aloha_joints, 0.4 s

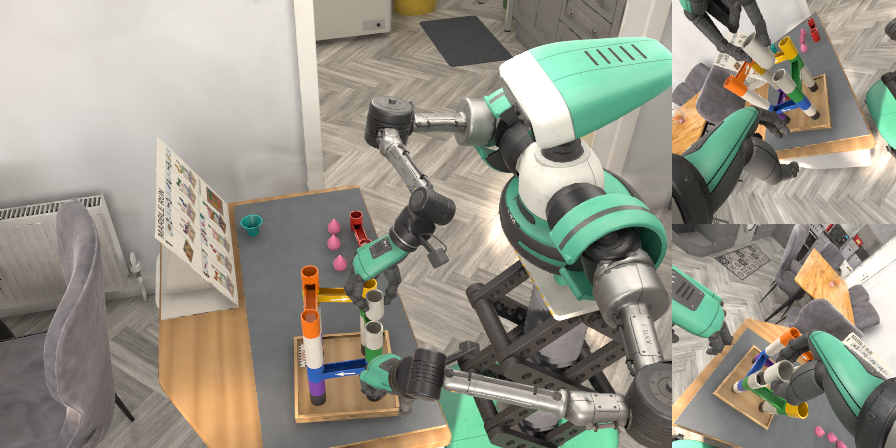R joints 108 4 -85 97 63 -96 90, 452 134 1032, 1 0 -100, 100 0 1, 26, tips 16 24 124, 24 65 125, 6 66 125, -10 43 56, -22 41 51. L joints 77 81 -69 108 114 -65 -50, 454 284 935, 1 0 -100, -34 94 0, 46, tips 15 -16 124, 24 -77 125, 7 -77 125, -10 -40 66, -22 -39 60. Torso joints 225. Base. Camera 647 967 1942, -12 -76 -64, -98 19 -4
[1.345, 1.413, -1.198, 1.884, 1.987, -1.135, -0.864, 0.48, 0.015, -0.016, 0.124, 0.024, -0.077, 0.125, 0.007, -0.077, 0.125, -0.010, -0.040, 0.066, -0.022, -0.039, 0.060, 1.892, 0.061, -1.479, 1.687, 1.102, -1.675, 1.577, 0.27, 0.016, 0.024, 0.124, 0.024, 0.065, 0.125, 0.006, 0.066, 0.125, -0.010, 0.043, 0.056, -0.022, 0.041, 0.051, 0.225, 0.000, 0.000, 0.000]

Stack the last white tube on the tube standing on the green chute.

[1.345, 1.413, -1.198, 1.884, 1.987, -1.135, -0.864, 0.48, 0.015, -0.016, 0.124, 0.024, -0.077, 0.125, 0.007, -0.077, 0.125, -0.010, -0.040, 0.065, -0.021, -0.039, 0.060, 1.848, 0.066, -1.512, 1.702, 1.056, -1.640, 1.607, 0.11, 0.019, 0.051, 0.116, 0.022, 0.051, 0.121, 0.005, 0.054, 0.120, -0.010, 0.042, 0.056, -0.022, 0.041, 0.051, 0.225, 0.000, 0.000, 0.000]
